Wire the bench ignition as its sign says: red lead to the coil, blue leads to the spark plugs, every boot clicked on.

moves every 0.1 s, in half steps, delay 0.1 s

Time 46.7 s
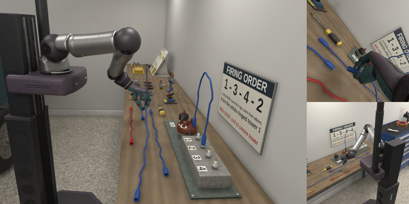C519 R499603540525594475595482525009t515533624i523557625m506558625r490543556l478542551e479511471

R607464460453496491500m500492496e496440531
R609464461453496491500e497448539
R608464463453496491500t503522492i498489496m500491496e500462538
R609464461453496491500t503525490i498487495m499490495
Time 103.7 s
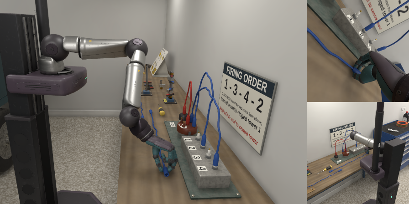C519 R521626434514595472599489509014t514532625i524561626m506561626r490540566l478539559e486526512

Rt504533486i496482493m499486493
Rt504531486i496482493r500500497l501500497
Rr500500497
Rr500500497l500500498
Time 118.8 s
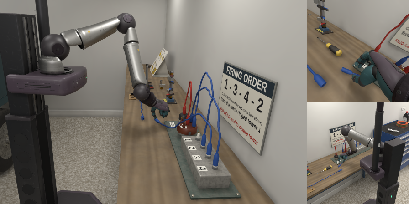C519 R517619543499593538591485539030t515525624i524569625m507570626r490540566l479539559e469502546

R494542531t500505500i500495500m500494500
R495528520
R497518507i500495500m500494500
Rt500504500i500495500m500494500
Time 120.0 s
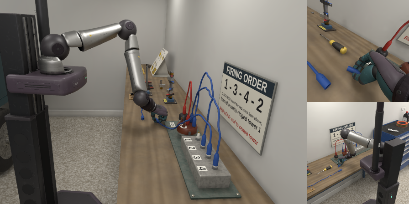C519 R516626548499592538590484540010t516532624i524557626m506557625r490540565l478539558e470507548

Ri497485494m499484492r500500497l501501498
Rr500500497l500501498
R497496501r500500497l500500498
R495470502495496496500i497486494r500500497l500500498e482476514
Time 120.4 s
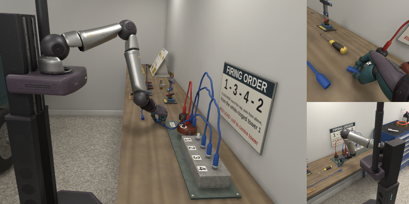C519 R516626548499592538590484540009t517532624i524556625m509557626r490540561l479540555e470507548

R495440502490494489500e467452524
R496412500481490480500t501524491i498491497m496488494r500501497l500501498e449430533
R497404496474490475500t501522492i499492497e436420536
R503414488469488472500l500501498e436434536
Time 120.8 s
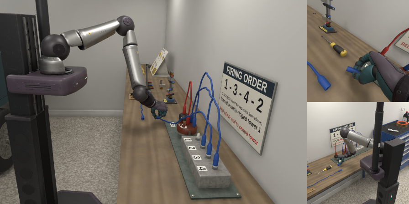C519 R516616548505595532587481545009t517532624i523556625m508557626r490541558l479541552e463496553

R510430478468486469500r499501499l500501499e445460536
R517448468466484469500e458482533
R522462464466484469500
R523470460466486469500
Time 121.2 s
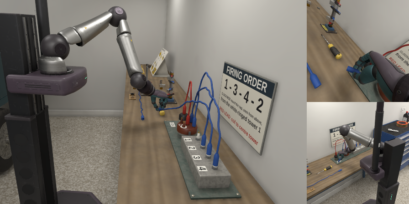C519 R519605544520597514579476556009t517533624i524557625m507557626r490542556l478542551e455491558

R522472457466486469500
R522472457464486468500
R522472457465484466500
R524472458465484466500
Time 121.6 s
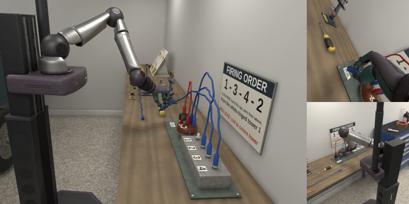C519 R524600537537593497569475568009t517533624i524557625m507557626r490542556l478542551e451494563

R522472457467484467500e485540533
R522474457466486469500
R522474457466486469500
R522474457466486469500
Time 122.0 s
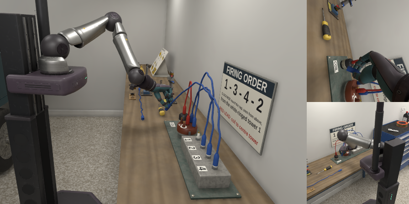C519 R528595529555582483558478579009t517533624i524557625m507557626r490542556l478542551e449501568

R523474456465486466500
R523474456465486466500
R523476456465484466500t500522492r500501499
R523476456466484469500
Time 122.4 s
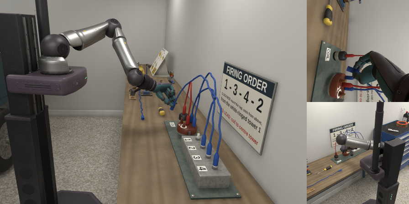C519 R533590521571565473547485587009t517533624i524557625m507557626r490542556l478542551e449510571

R525480456466486469500e512570503
R527502462470488470500e516580499
R527528471473488474500e518590495
R523544480480490482500
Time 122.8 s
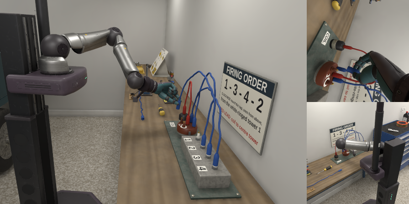C519 R539587515584545469537495593009t516533624i524557625m507557626r490543556l478542551e451522571

R517544488486494487500
R508528493
hold
hold
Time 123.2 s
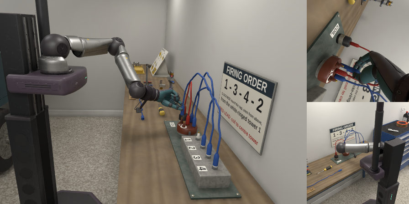C519 R542594513588536469534500594009t516533624i524557625m507557626r490543556l478542551e453530570

hold
hold
R499504497502500501500
R500510496503500504500
R500516496505500504500
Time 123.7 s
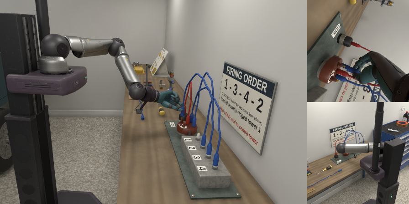C519 R542595512588537469534499594009t516533624i524557625m507557626r490543556l478542551e454531570

R499518497
R498520499
R498520499
R498516499
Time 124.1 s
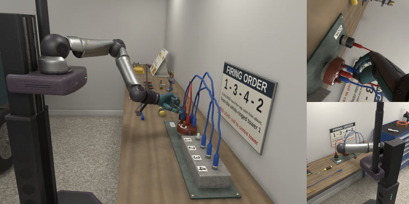C519 R542599512587539469534499594009t516533624i524557625m507557626r490543556l478542551e455532569

hold
hold
Rt501523491
Rt501526490i498490496m498486493
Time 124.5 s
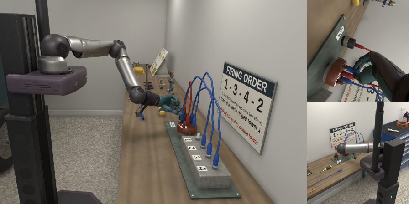C519 R542600513587539470534499594009t516533624i524557625m507557626r490543556l478542551e455533569

Rt502529488i497488495m498484492
R499500497t502530487i497487495
R499500497
R500504496t504536482i497483492m501481489
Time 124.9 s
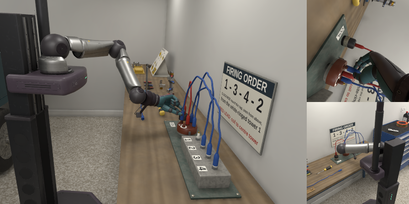C519 R542600512587539469534499594008t515533624i523557625m504557626r490543556l478542551e455533569

R501508494t504537481i497482492e501514498
R500514491t505542476i497479490m500477486
R499518488t506546472i496477488m499475484
R499522488t508549467i496474486m498472481
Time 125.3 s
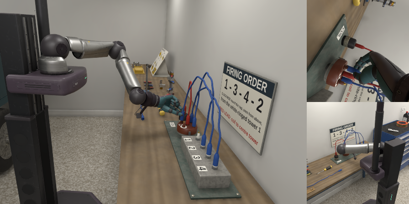C519 R542601512587539470533498594007t516534624i522557625m506557626r490543556l478542551e455535568

R501522489
R499524488t507548468i495475486
R499528488t508548467i495474485
R500528487
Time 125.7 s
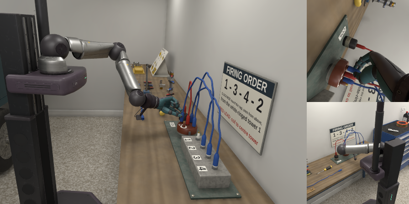C519 R542603512588538470533498594007t516535623i523557625m506558626r490543556l478542551e456536568

R501524487
hold
R500522487
hold
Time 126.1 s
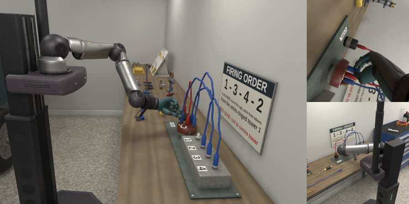C519 R542603512588537471533497594007t515536623i523557625m506558626r490543556l478542551e456537567

hold
R499506493499500502500t504527488i498486494m499484492
R498494499500500500500t500499500i500499500m500499500
R497492501t500498500i500502500m501502500
